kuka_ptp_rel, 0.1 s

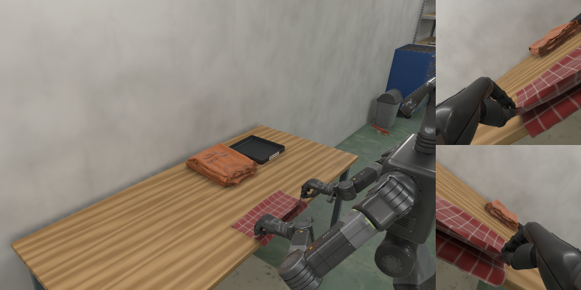R joints 39 49 -87 115 -31 -68 100, 448 -176 59, 53 0 -85, 84 -1 53, 0, tips 14 41 124, 21 50 126, 4 48 126, -13 47 121, -28 49 109. L joints 32 49 -78 115 -32 -64 96, 449 175 57, 54 -1 -84, -84 1 -54, 0, tips 15 -37 125, 21 -51 126, 5 -48 125, -13 -47 121, -28 -49 110. Torso joints 364. Base. Camera -156 1150 992, 60 -68 -43, -75 -67 2

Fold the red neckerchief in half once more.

R: PTP_REL {A1 1.72, A2 0.08, A3 1.00, A4 0.54, A5 3.17, A6 0.14, A7 -2.17}
L: PTP_REL {A1 1.63, A2 0.14, A3 0.98, A4 0.66, A5 3.12, A6 0.01, A7 -1.94}
